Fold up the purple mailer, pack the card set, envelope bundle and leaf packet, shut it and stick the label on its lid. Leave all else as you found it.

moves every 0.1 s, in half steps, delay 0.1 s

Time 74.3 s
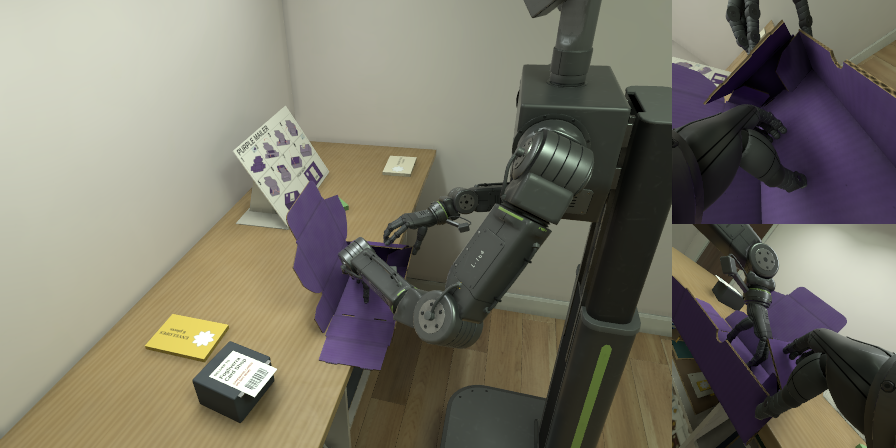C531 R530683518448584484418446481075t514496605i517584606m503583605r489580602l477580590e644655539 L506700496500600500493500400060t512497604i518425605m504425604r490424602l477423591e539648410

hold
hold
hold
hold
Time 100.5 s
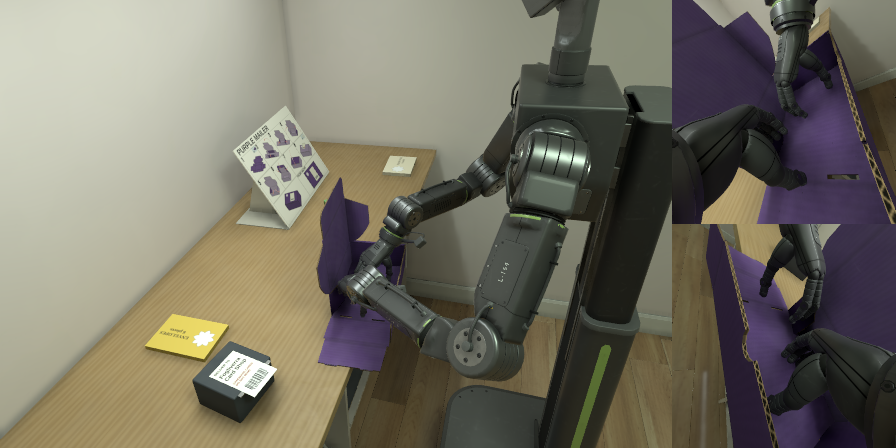C531 R513700503499600500412499452060t512503605i517576605m504575605r489576602l477578591e595654557 L501694477494598520527521406056t513495605i518426605m503426605r490426602l477425592e550644387

Rt503502500 L569438388506504502500l500499500
L575452388l500501500
L589470397
L603488405l500501500
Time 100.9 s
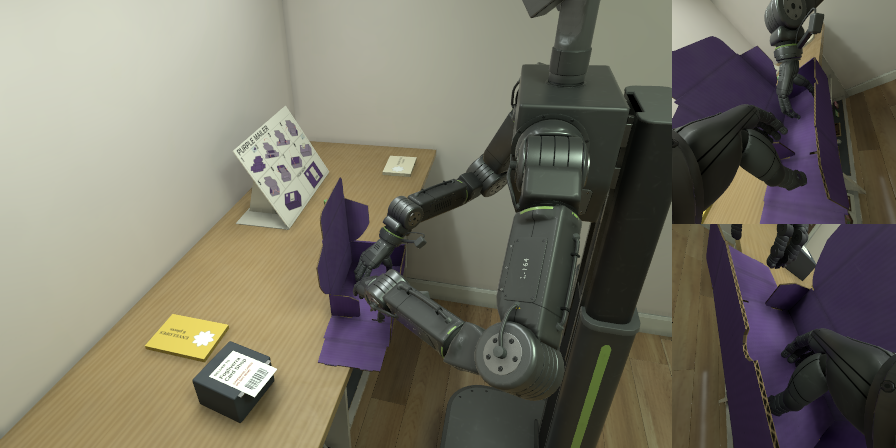C531 R513700503499600500412499452060t512503604i517576605m504575605r489576602l477578591e595654557 L511684460493597523525524406056t513495605i518426605m503426605r490426602l477423591e557629368

Rt504502500 L605512425501496498500t500503500i500496500m500496500r500496500l500497499
L597538450503486499500e568464468
L565558475501476498500t500505500i500495500m500495500r500495500l500496499e602540498
Rm500503502 L524568497497468497500t500505500i500496500m500496500r500496500l500497499e621596529
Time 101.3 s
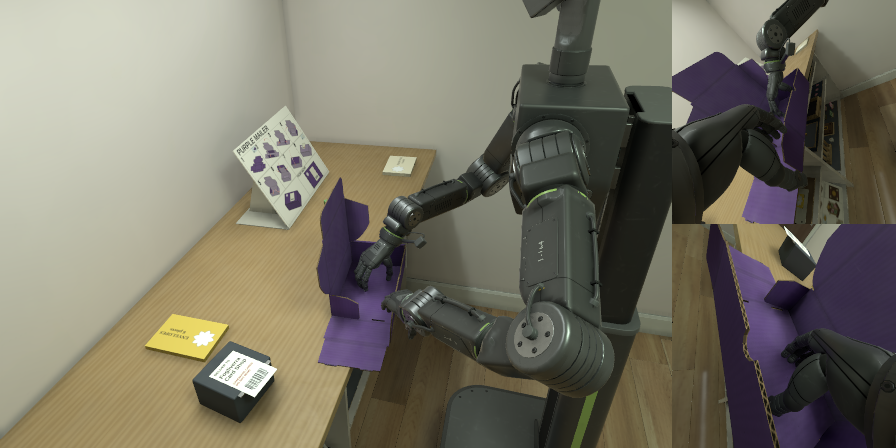C531 R513700503499600500412499452060t512503604i517576605m504575605r489576602l477578591e595654557 L527684447493597523527524407061t513497605i518423605m503423605r490423602l476422590e562612357

Rt504502501 L477562513487464494500e605624558
L436546527480464491500e566632581
Rm500503501 L417530546475468487500
L420522564472474482500
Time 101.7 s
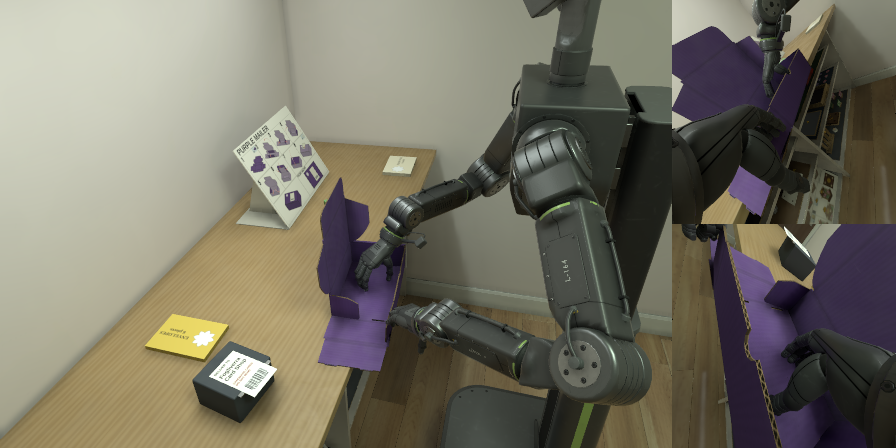C531 R513700503498600500412499452060t513504605i517576605m503576605r489576602l477578591e595654557 L527694448491598518544520412070t513502605i518420606m503420605r490419602l476416588e579628363

L438518581473488479500
L459512587478504476500
L481500589487520477500m500498500l500503501
Rt503501500 L503496581493534477500m500499500l500501500
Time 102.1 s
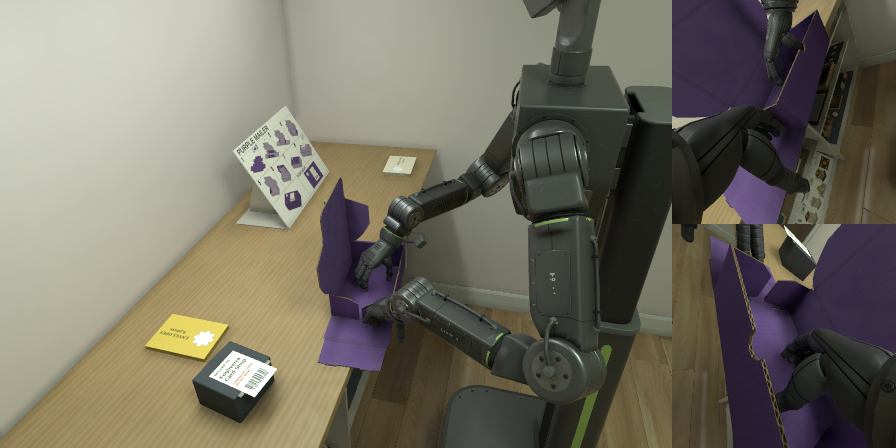C531 R513700503499600500412499452060t513503605i517576605m503576605r489576602l477578591e595654557 L516697458500600504553504415069t513502605i518421606m503420605r490419602l477418589e575646379

L522496568497542478500
L532498555499544483500l500500501
Rt502501500 L533498540500538487500i500498500
Ll500499500
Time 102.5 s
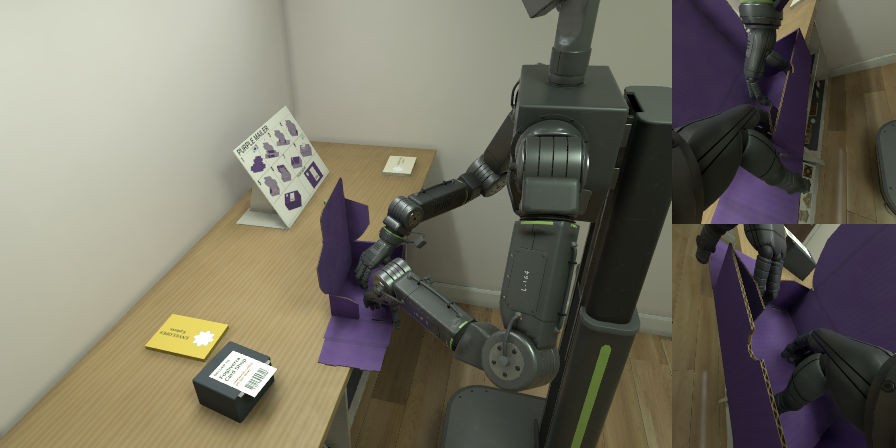C531 R513700503499600500412499452060t513503605i517576605m504575605r489576602l477578591e595654557 L518697470512599500535495407070t513502605i518420606m503419605r490419602l477419589e563649388

L506498506501508498500i500499499l500499500
L490500491501490503500
L479500474500476506500
L469502460501464511500i500501500
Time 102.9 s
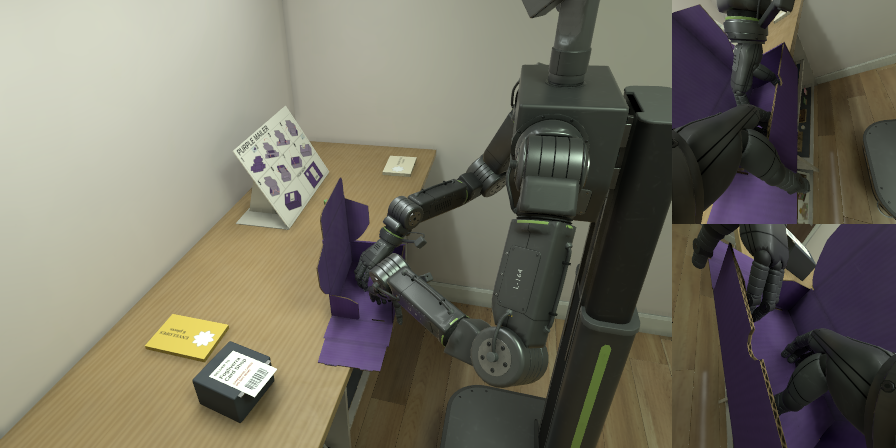C531 R513700503499600500412499452060t513503604i517576605m504575605r489576602l477578591e595654557 L520696472514599499527495404071t513502605i517418605m503419605r490419602l477419589e560649389

Rt501501500 L466500443499462516500
Rm499504501 L470500425499464523500e555482455
L469494416499482523500i501501501e538466443
Rt501501501 L464486417501506517500
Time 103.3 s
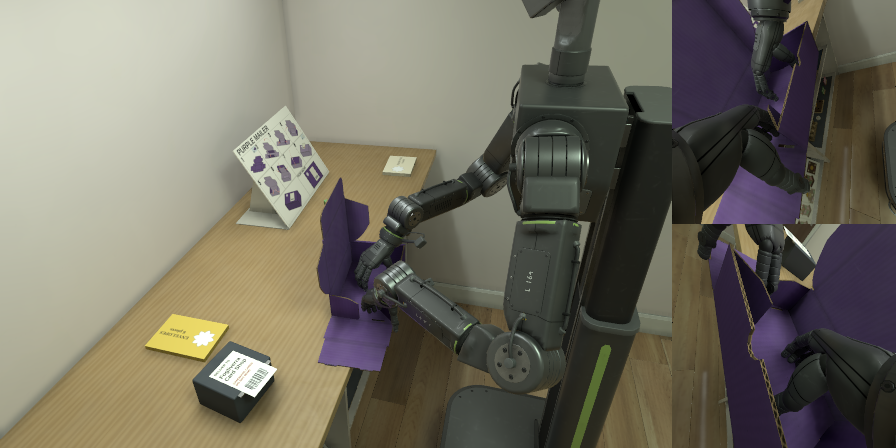C531 R513700503499600500412499452060t513503604i517576605m503575605r489576602l477578591e595654557 L515697464507600501545497411071t513502605i517419605m503419605r490419602l477419589e566648384

L463482433501520509500
L473486460
L485492482502510501500
Rm500504502 Li499500500
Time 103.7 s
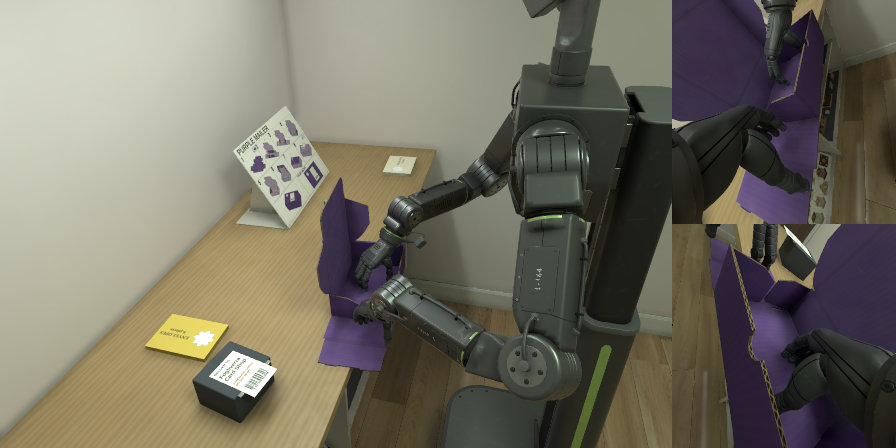C531 R513700503499600500412499452060t513503605i517576605m503575605r489576602l477578591e595654557 L510694453500600501541501409070t513502605i518420606m503419605r490419602l477419589e565640375

hold
Rm501504502
L503500499502502501500t500502500i500498500m500498500r500498500l500498499
L512502483513506504500
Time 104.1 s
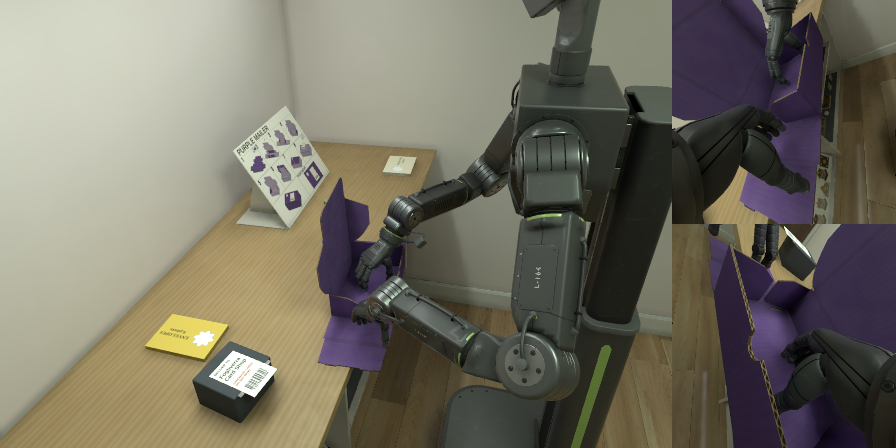C531 R513700503499600500412499452060t513503605i517576605m503575606r489576602l477578591e595654557 L509694452499600502540502408070t513502605i517420606m503419605r490419602l477419589e564639374

Rm500504501 L524502466528510509500t500503500i500496500m500497500r500496500l500497499
Rt500502500i500498500m500501500 L533504452540514513500
Rt500507500i500495500m500498500 L535504444543514516500t500503500i500497500m500497500r500497500l500498499
Rt500513500i500493500m500496500 L535508444543508516500m500497500
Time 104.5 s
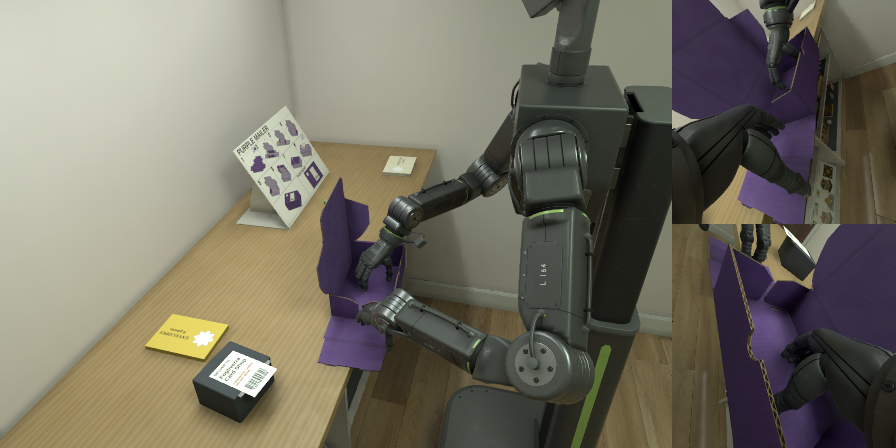C531 R513700503499600500412499452059t513503605i517575605m503575605r489576602l477578591e595654557 L512694449496599514535514407078t512506605i517415606m503416605r490415603l477416588e567633368

Rt500511500i500496500m500497500 L534516448542502518500t500502499i500498499m500497500r500497500l500497498
Rt500508500i500498500m500498500 L540524456542496518500
Rt500505500i500500501 L548530463544490521500t500503499i500496499m500498500r500498500
Rt500503500i500501500m500499500 L557536468544484519500
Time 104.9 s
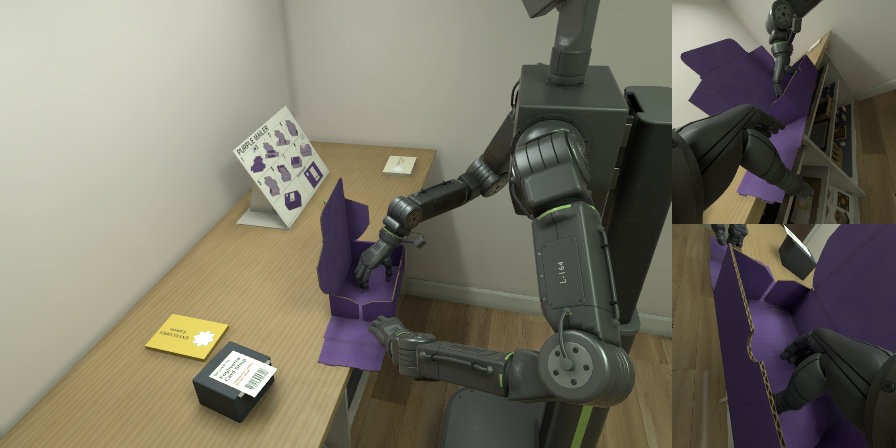C531 R513700503500600500412500452056t512505605i517572605m503575605r489576602l477578591e594654557 L518696441489592537529538412080t513508604i517416606m503413606r490412603l477415587e578630364

Rt501502500i500502500 L559544473542480518500t500501500
Rt501500500 L553554480541478518500t500501500i500498499m500499500r500499500l499496498
L543566485540476519500e565562602
Rt501499500m500501500 L526580492537474521500e526566606
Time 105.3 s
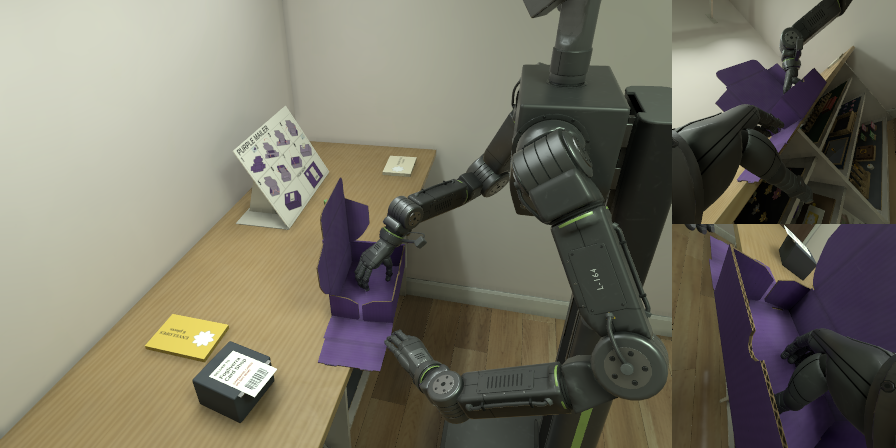C531 R513700503500600500412500452055t512506604i517573605m503574605r489576602l477578591e594654557 L526702437475579556531561427080t512510603i517413605m503411606r489411603l477415587e600641378

Ri501502500 L504588499535472520500e486570605
L472578510529476516500e449566591
L442558517520482511500e424554570
L425520517512490508500e431534538
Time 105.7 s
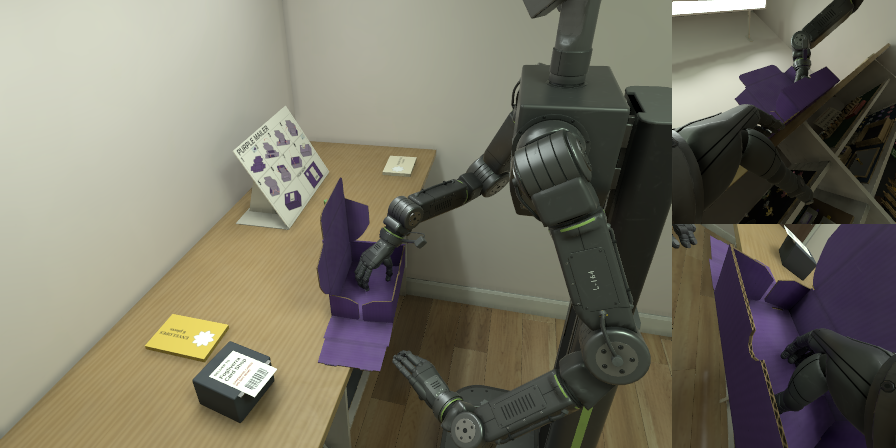C531 R513700503500600500412500452055t512506604i517573605m503575605r489576602l477578591e594654557 L528714436459563566533578446080t512511603i517415605m503411606r489410602l477412586e601652394

R501514503t500498500 L427484516505498504500t500499500i500497499r500501500l500501501
L448450512501504503500m500501500
L469430511500510500500t500498501i500499500m500502500r500502500l500502501
L485424512500516500500t500497501m500503500r500503500l500502501
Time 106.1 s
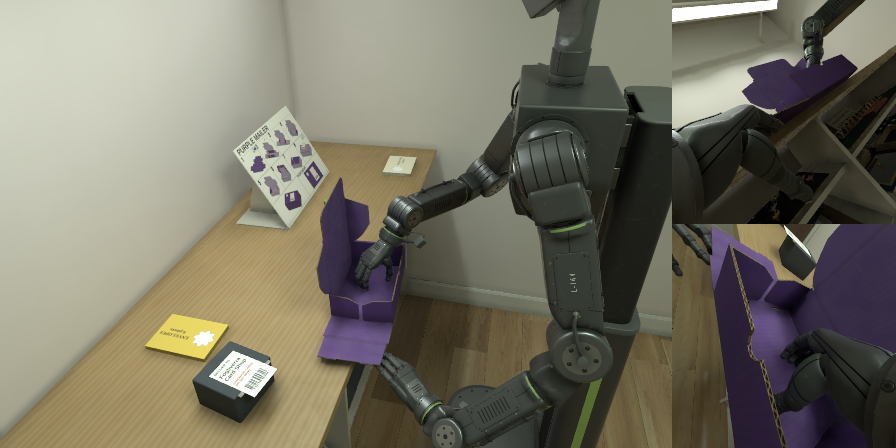C531 R513700503500600500412500452055t512506604i517573605m503575604r489576602l477578591e594654557 L517715438454558568532582452080t512510603i517414605m503412606r490411603l477413586e592656398

L492428516500520500500t500495501i500501500m500501499r500501500l500501500
L493434521498524499500t500494501m500499499r500504500l500502501
L494438525499528497500t500484502i500506501m500502500r500505500l500504502
L493442529499530497500t501469500i500515503m500507501r500505500e470480456
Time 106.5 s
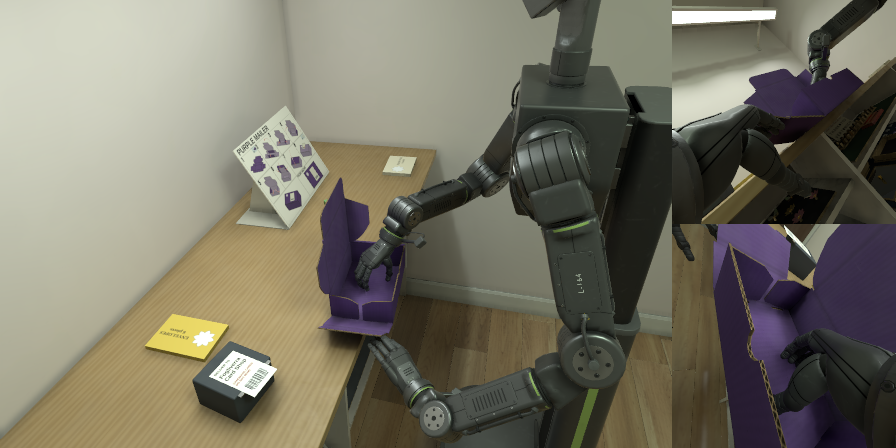C531 R513700503500600500412500452055t512506604i517573605m503575604r489576602l477578591e594654557 L515703441461558571527581449077t512505605i517415605m504415605r490414603l477415587e594653392

L493446534498532499500t502466497i500517502m500509500r500504500l500503502
L491450539498534499500t503463489i500521499m500511499r500504500l500503502
L492454544498536499500i500517497m500512498
L493458546498538499500t500495497i500507497m500506499l500502501
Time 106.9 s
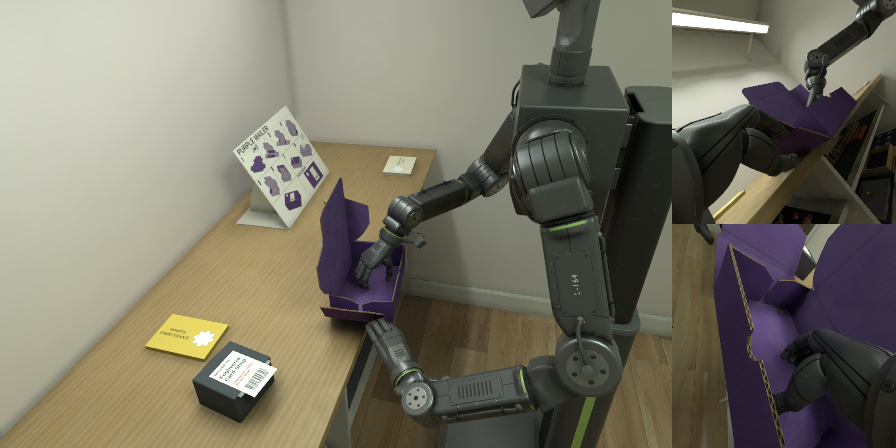C531 R513700503500600500412499452056t512506604i517572605m503575604r489576602l477578591e594654557 L514694446474559576518581444024t514467602i517435608m504427605r490420603l477419589e589650386

L492462550498538499500t498514505i500500499m500506500r500511500l500510502
L493466554500538500500t498531507i500489500m500498501r500510500
L492470556500538500500t498521505i500495500m500503501r500513499l499511501
L493476554500538500500t499517502i500493500m500496501r500502500l500501500
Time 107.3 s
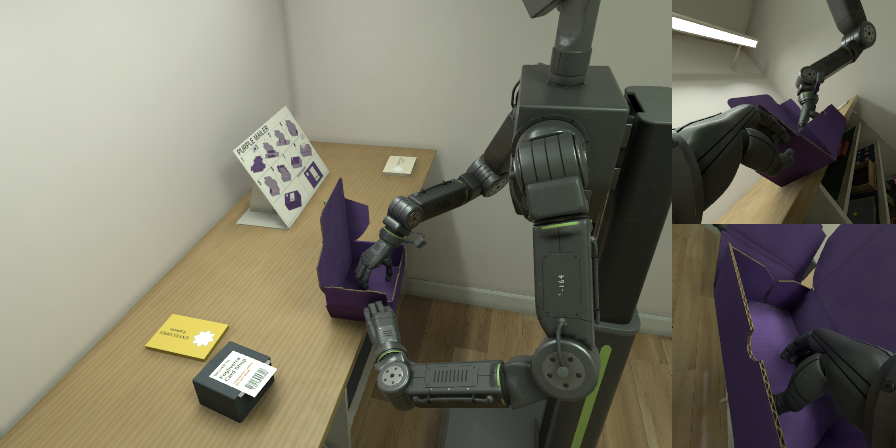C531 R513700503500600500412499452056t512505604i517572605m503575604r489576602l477578591e595654557 L514688453491560579507580440021t513472602i517440605m504436605r490430603l477429592e579649384

L491480552503536499500t500506500i501496500m500499500r500502500l500501500
L491488547504534499500t500505500i501493500m500497500r500498500l500498500e429504525
L492494544504532499500t500500501i501496501m500501500r500501500l500502500e429500525
L493500540498528499500t500499500i500497501e434494516
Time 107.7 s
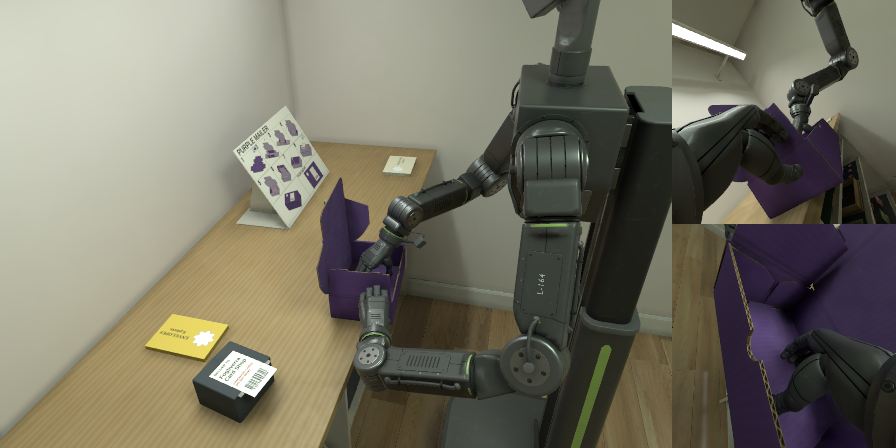C531 R513700503500600500412499452056t512505604i517572605m503575604r489576602l477578591e595654557 L513684462507559580495581441040t513487604i518436605m504434605r490434602l477431592e568650387

L494504538491522501500t500497500i500499501m500503500r500503500l500501500e444492511
L494508536477514505500t500495500i499500501m500501500r500503500l500503500e458486499
L496510532468506508500t501488498i499505499m500502499e470482488
L497510522470502507500t501481496i499509498m500504499
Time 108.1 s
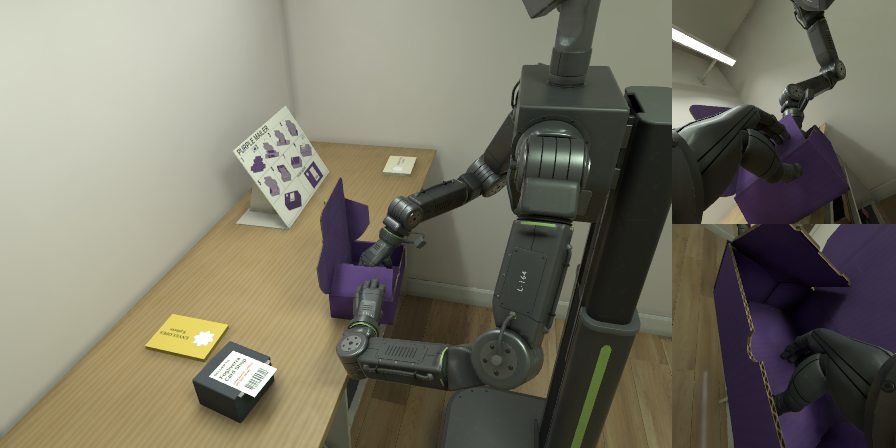C531 R513700503499600500412499452056t512505604i517572605m503575605r489576602l477578591e595654557 L512684467518561577486579440035t513485604i518438605m504437605r490436602l477433592e558649389

Lt500503500i500499500m500501500
Li500497501
Lt499510502i500496501
L501502504t499505500m499499501
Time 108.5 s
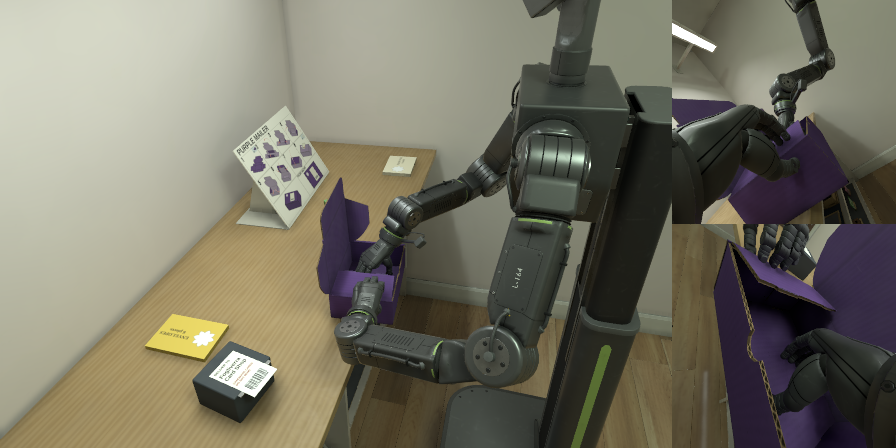C531 R513700503499600500412499452056t512505604i517572605m503575605r489576602l477578591e594654557 L512686469517571569483571431030t513480604i518439605m504438604r490437602l477435592e556647387

Lt500501500
Li500501500
L498510506491498501500m500499501
L494522513477498505500
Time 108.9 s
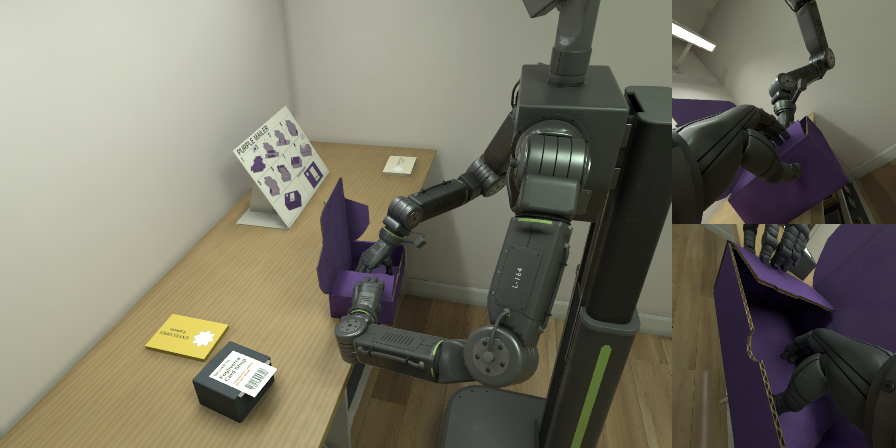C531 R513700503500600500412499452056t512505604i517572605m503575605r489576602l477578591e594654557 L512686469516571569483570431035t513485604i518436606m503437605r490437602l477435592e556647387

L490530518461500508500m500500501
L489534520454500512500m500501501
L490530518449500513500
L491526514449500513500m500502500
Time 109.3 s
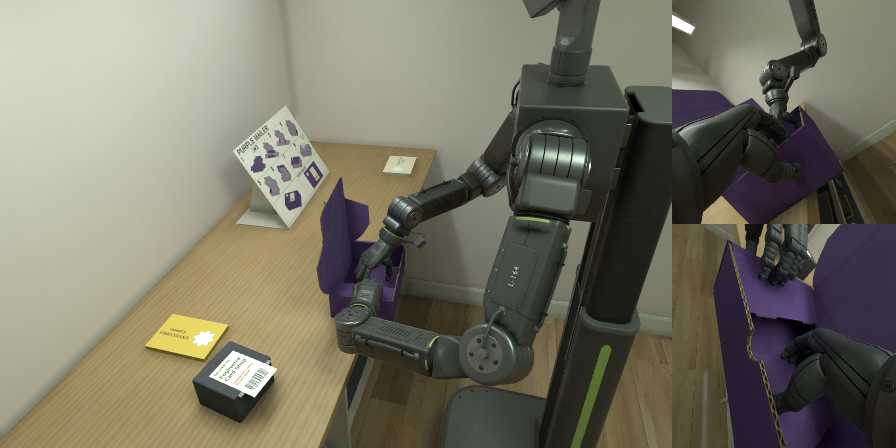C531 R513700503500600500412499452056t512505604i517572605m503575605r489576602l477578591e594654557 L511690471514581556481558421036t513484604i518436606m503436606r490437602l477435592e553645387

L492522512449498513500i499503499
L494520513449498513500t500499500m500503500
L494518513449498513500
L494516511450500511500m500503500
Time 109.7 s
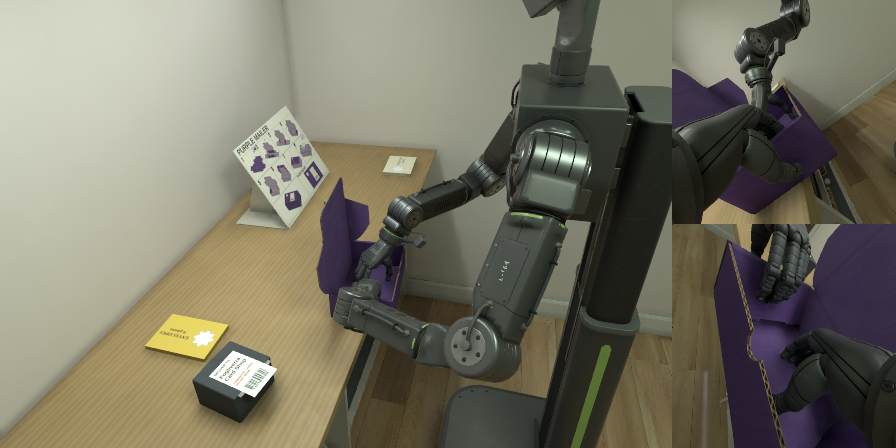C531 R513700503500600500412499452056t512505604i517572605m503575605r489576602l477578591e594654557 L509694472508594532478533408035t513484604i517437605m503436606r490437602l477435592e547642386

L494518511450500511500i500502500
L496520511450500511500m500502499
L495518509458500512500
L496512505
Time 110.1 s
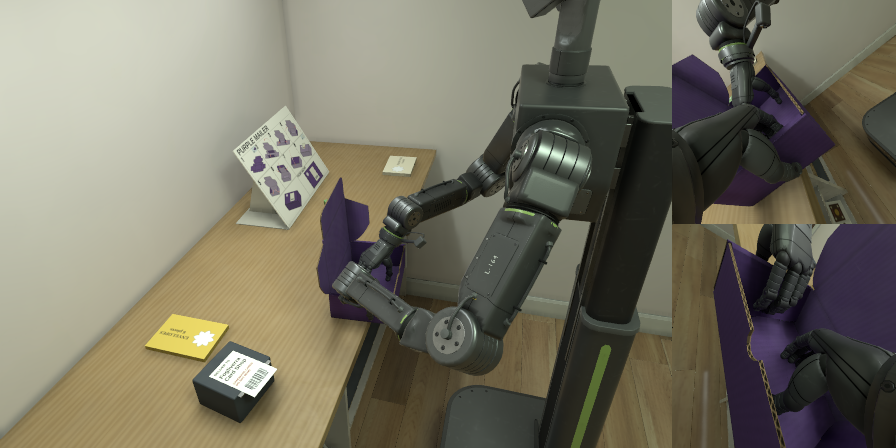C531 R513700503500600500412499452056t512505604i517572605m503575605r489576602l477578591e594654557 L508697473502600505476505403033t513484604i517438605m503438606r490437602l477435592e541640390

L497506503488500504500
Li501500501
hold
hold
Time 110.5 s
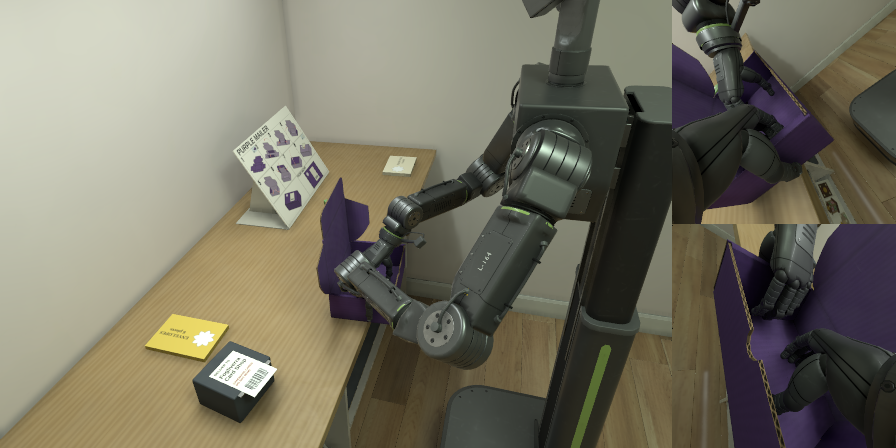C531 R513700503500600500412499452056t513505604i518572605m503575605r489576602l477578591e594654557 L508698474498600494476493403033t513484604i517438605m503438605r490437602l477435592e538641393

L500502500497500501500t500492499i500506499m500502499r500503500l500501500
L501504498496500501500t502474493i499515496m500507498r500507500l500507500
L501504496494500500500t504460482i499523492m500511496
L501502496496500501500t505458477i499522491m500511496
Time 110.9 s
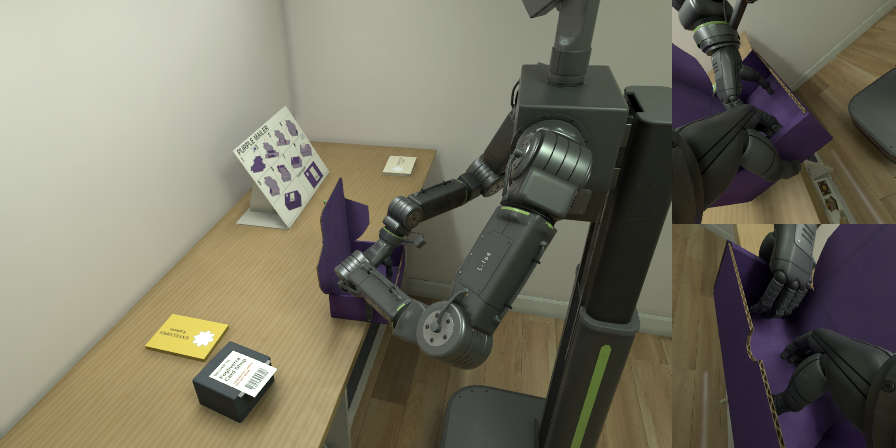C531 R513700503500600500412499452056t513505604i517572605m503575605r489576602l477578591e594654557 L508699473498600492477492403025t513480604i518442605m503442604r490441602l477440592e538641393

Lt506458477i499523491m500511497r500502500
L502500501502500501500m501510497r500507498l500504500
L501498503504500499500t505465480
L501496503t505468480i499518492m500507498r500506498l500506500
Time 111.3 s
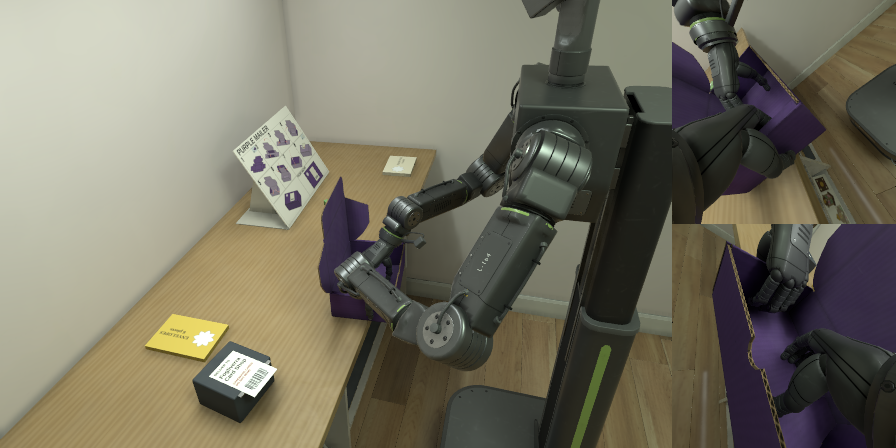C531 R512700503499600500412499452058t511502604i517572605m503575604r489576602l477578591e595654557 L507699472498600491477491403004t514468601i517452603m504451602r490447601l477444592e538640392

L502496501505500497500m500508498l500505500
L501498498t505467479i499520491m500509497r500503500l500504500
Rm500500501 L501498496504500499500t504466478i497521490m501510496l500504500
L501498496504500499500
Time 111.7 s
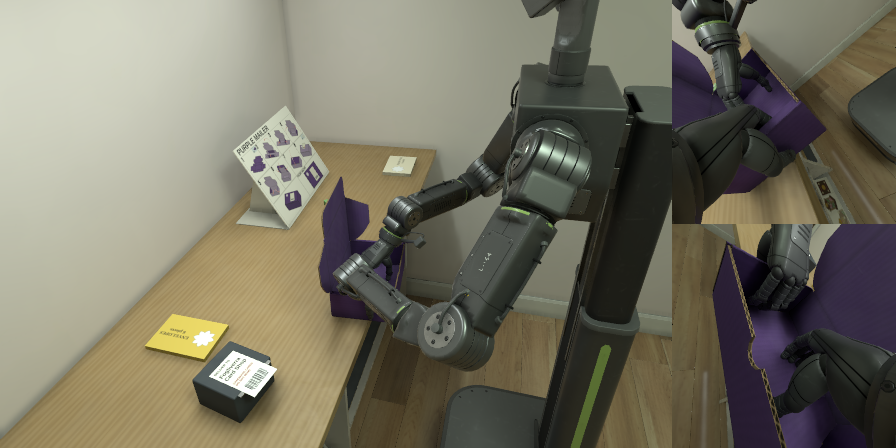C531 R513700503499600500412499452058t511503604i517572605m503575604r489576602l477578591e595654557 L507699471499600493476493403003t514467602i518451604m503451603r490450601l477450592e539640392

L501498496504500499500t505467479i499522489m500511495r501504499
L499500496504500499500r501505498l501503499
hold
L501498496503500499500
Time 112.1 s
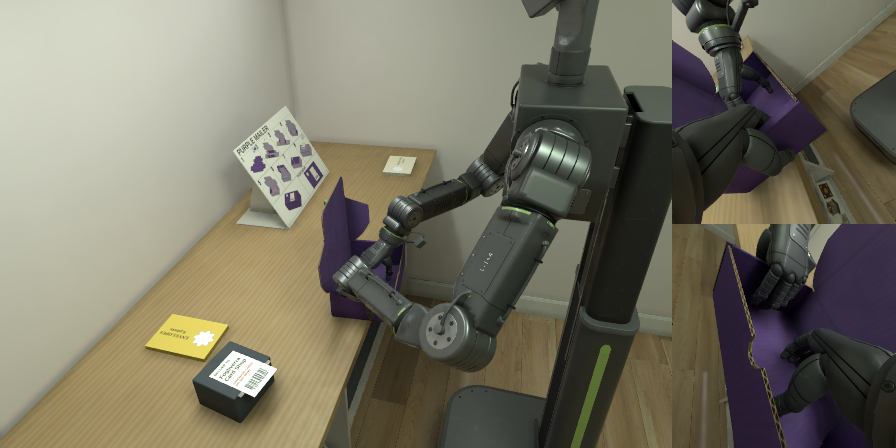C531 R513700503499600500412499452058t511503604i517573605m503576605r489576602l477578591e595654557 L507699471499600496476496403003t513467602i518451604m502451603r490450601l477451592e539640391

L501498496503500499500m502512494
L499498496504500499500
L499498497504498499500
L501498496505498497500
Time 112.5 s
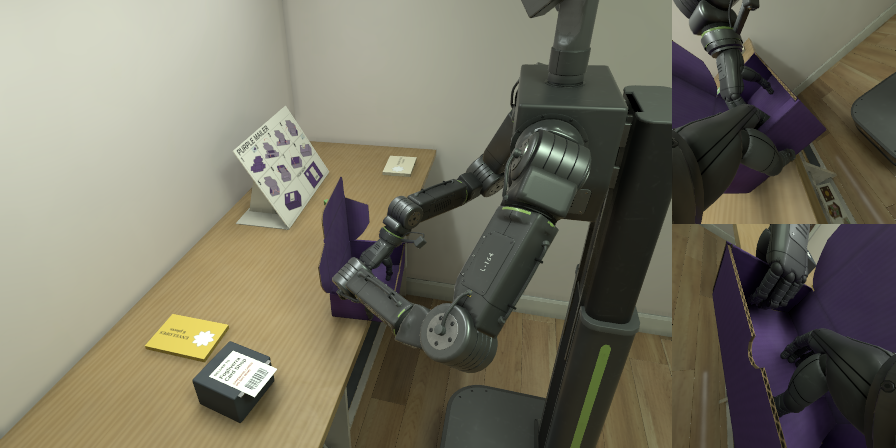C531 R513700503499600500412499452058t511503604i518573605m503576605r489576602l477578591e595654557 L507699471499600498476498403003t514466602i518451604m504451603r490451601l477451592e540640390

L501498496507498498500
Lt504468480m500513493r500505498
hold
hold
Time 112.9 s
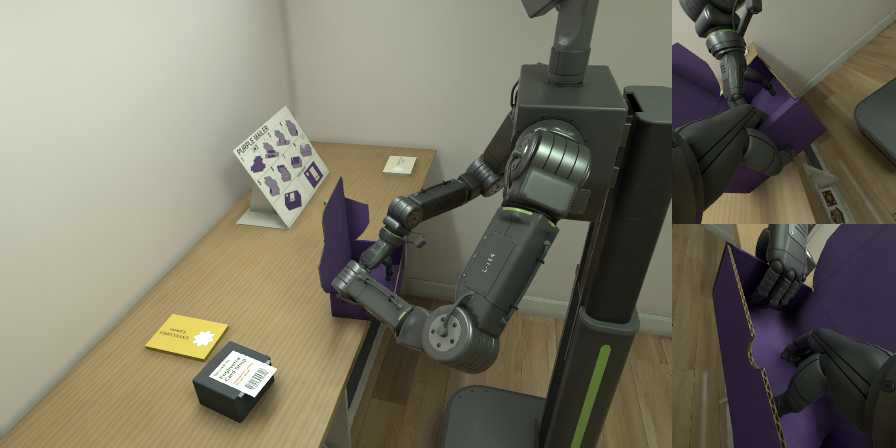C531 R513700503499600500412499452058t511503604i518572605m504576605r489576602l477578591e595654557 L507699471500600501476501403003t514467602i518451604m506451603r490451601l477451592e540640390

hold
L500500500500500500500
hold
Lt503468480i498521489m497514492r501506498l501503499
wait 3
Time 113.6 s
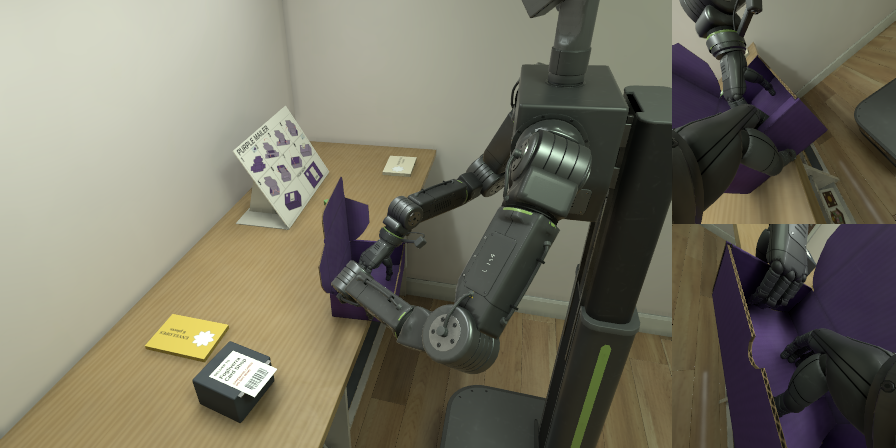C531 R513700503499600500412499452058t511503604i518572605m504576605r489576602l477578591e595654557 L507699471501600501476501403003t514467602i518452604m507452603r490451601l478452592e540640390

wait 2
L501498498t502476488i499515494m497512494r500504498l501502499
L501498496497498501500t500493498i500504499m499503499r500501500l500501500
Lt500501500i500499500m501499500r500499500l500499500
Li500499500m501499500r500499500l500498500
Lt500502499i500499499m501499499r500498500l500498500
Li500499499m501499499r500498500l500498500
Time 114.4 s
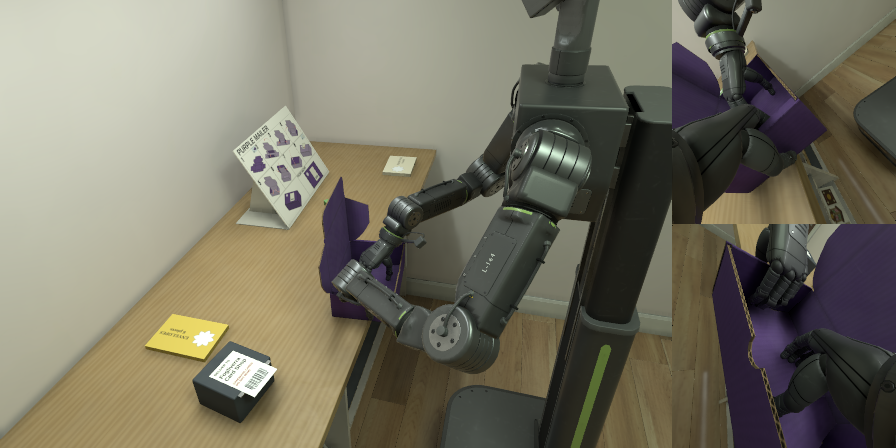C531 R513700503499600500412499452058t511503604i518572605m504576605r489576602l477578591e595654557 L507699471500600500476500403007t514469603i518449605m508449604r490449602l478450592e540640390

Lt500507501i500495500m500495500r500494500l500493500
Lt499508502i499493501m498494501l499491500
Lt499507502i499494501m497496502r500496500
Li499498500m498499501r500498500
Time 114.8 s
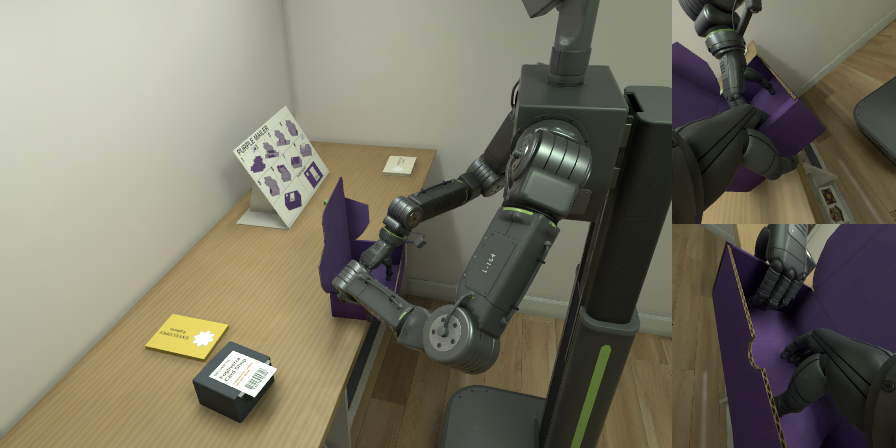C531 R513700503499600500412499452058t511503604i518572605m504576605r489576602l477578591e595654557 L507699471500600500477500403020t514476604i518443605m507443604r490444602l477442592e540640390

L500474500t499503501m498499501r500498500
L500430500m498499500
L496400494i500499500l500499500
L489396484
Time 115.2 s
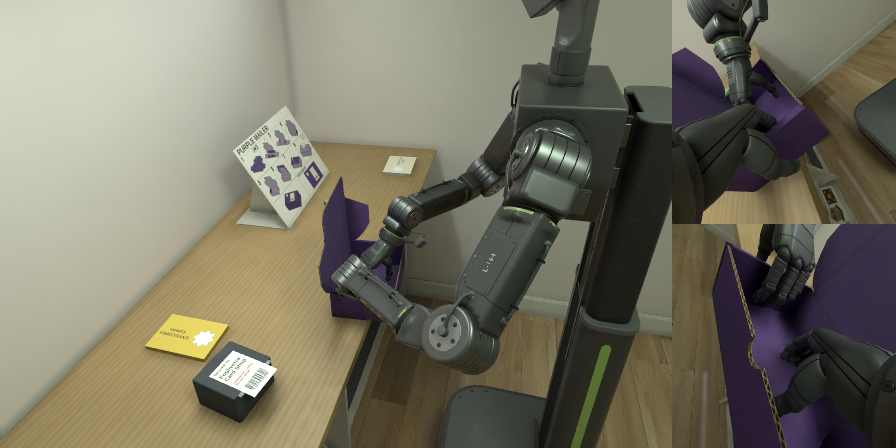C531 R513700503499600500412499452058t511503604i518572605m503576605r489576602l477578591e595654557 L507693471500600500477500403025t513480605i517442605m504442605r490441602l477440592e540639389

L485428476
L483470475
L489502482
hold
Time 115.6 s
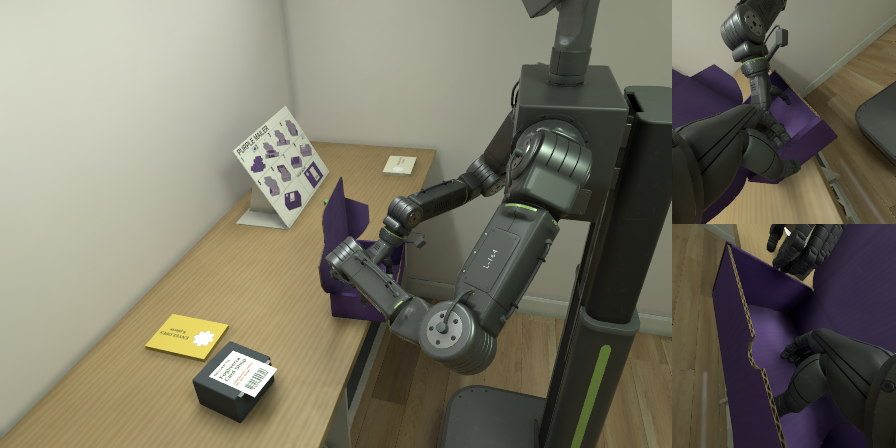C531 R513700503499600500412499452058t511503604i518572605m503576605r489576602l477578591e595654557 L505682468500600500477500403027t512480605i517441605m504439606r490441602l477439592e537633384

hold
L499508497
Li500502501
hold
L499506497i500503500
L492490487501494498500
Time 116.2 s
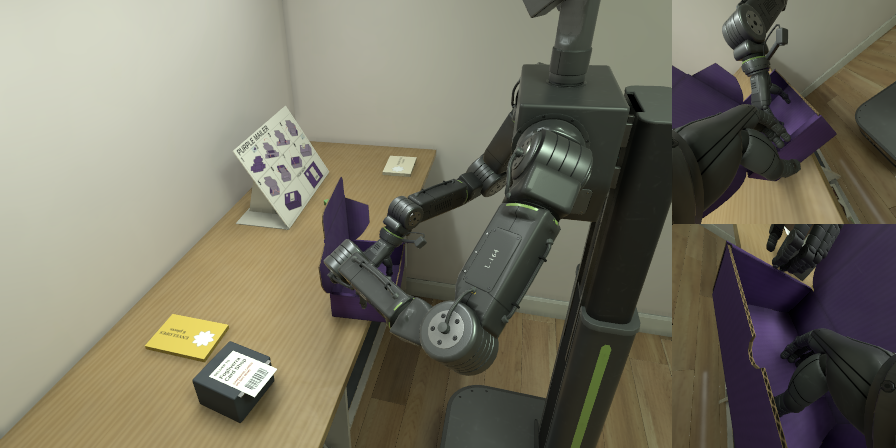C531 R513700503499600500412499452058t511503604i518573605m503576605r489576602l477578591e595654557 L504682467500600501477501403026t512480605i517440606m503441605r490441602l477439592e538633384

L483472475504486493500
L471460465511474487500
L463460458514466484500i500499500
L459468457515460480500
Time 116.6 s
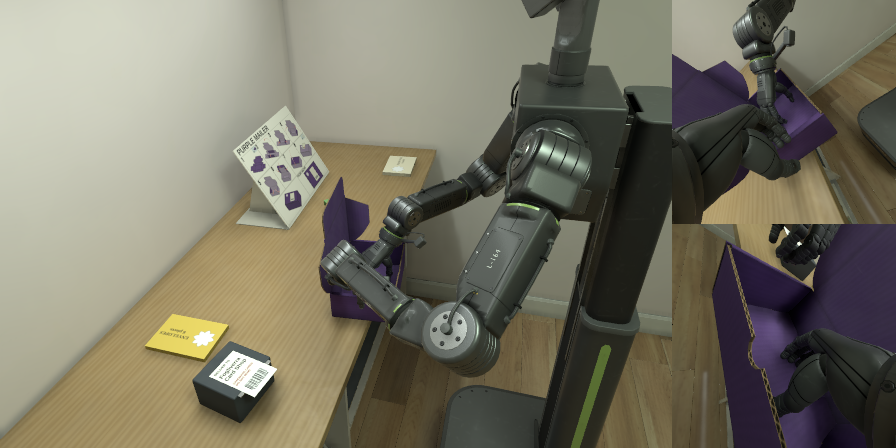C531 R513700503499600500412499452058t511503604i518572605m503575605r489576602l477578591e595654557 L502679464503600503483504402025t512480605i517443605m503441605r490441602l477439592e538631381

L456470456516458478500
L452472459518458478500
L449474462518458478500
L439478474518456478500
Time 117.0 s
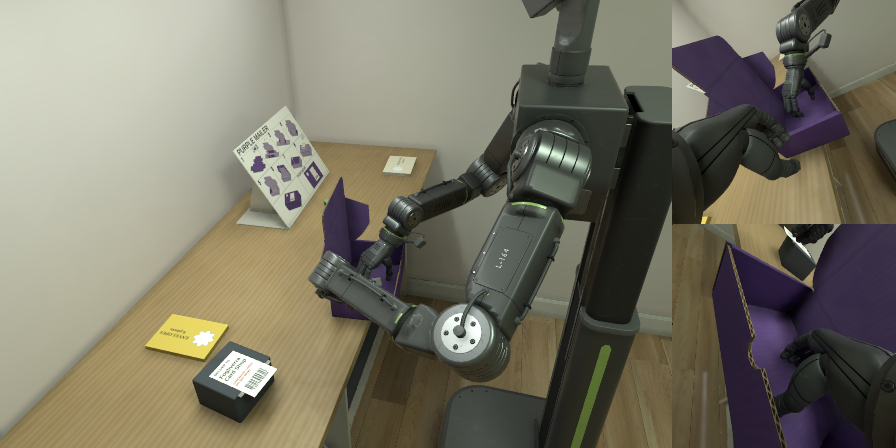C531 R513700503499600500412499452058t511503604i518572605m503576605r489576602l477578591e595654557 L496674457513598514506513401026t512480605i517442605m503441605r490441602l477439592e541628376

L430482483516456478500
L420484495514456477500
L418486505513458479500
L435488525510466482500
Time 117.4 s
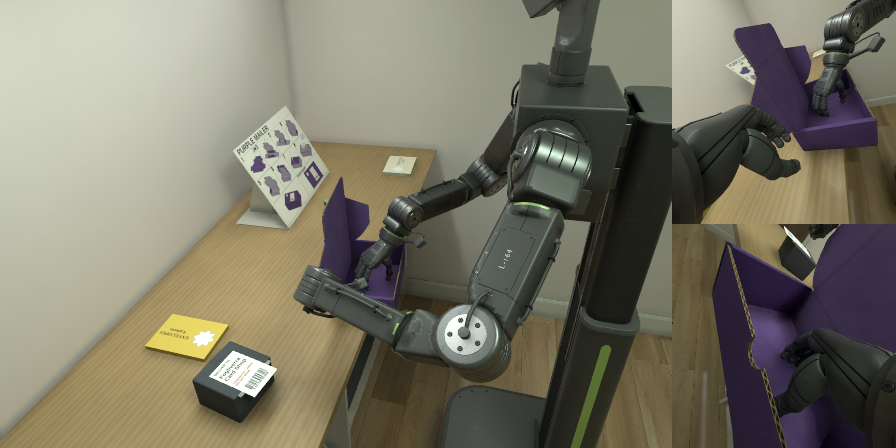C531 R513700503499600500412499452058t511503604i517572605m503576605r489576602l477578591e595654557 L485671454520594527531520407026t512480605i517441605m503441605r490441602l477439592e540628376

L462492544508476488500
L505496548506482496500
L543502537506482500500
L574506518507480504500
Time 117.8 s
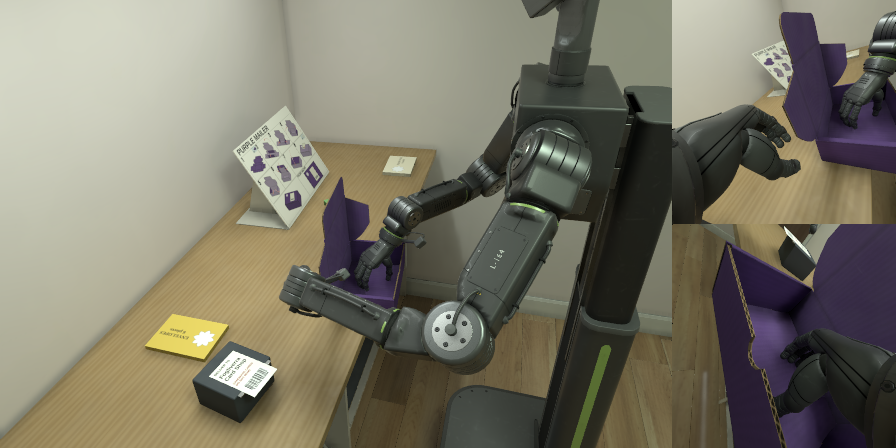C531 R513700503499600500412499452058t511503604i518572605m503575605r489576602l477578591e595654557 L477669459523591535547521415026t512480605i517441605m503441605r490441602l477439592e537630381

L592508507510476508500
L596508515516476514500
L594506533522476518500
L576494557527476521500i501500500
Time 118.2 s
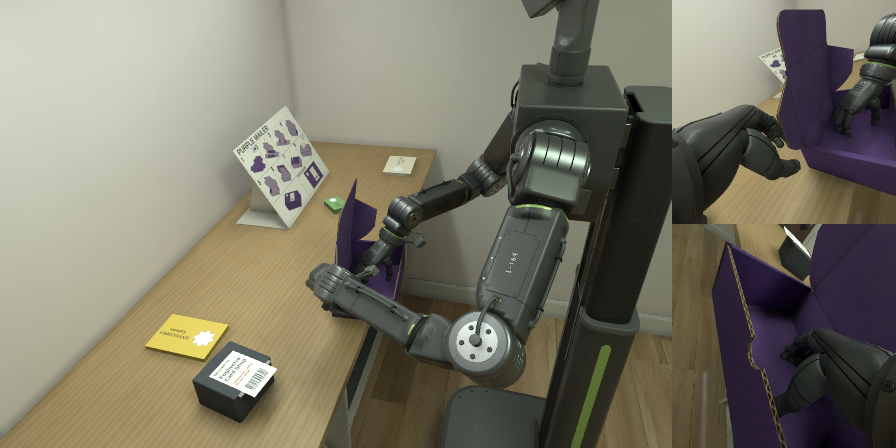C531 R513700503499600500412499452058t511503604i517572605m503575605r489576602l477578591e595654557 L489670461515590542557527422026t512480605i517441605m503441605r490441602l477439592e547629373

L555480577529474522500
L527470589525472521500
L505466594521468520500
L485470590514464515500i501498501
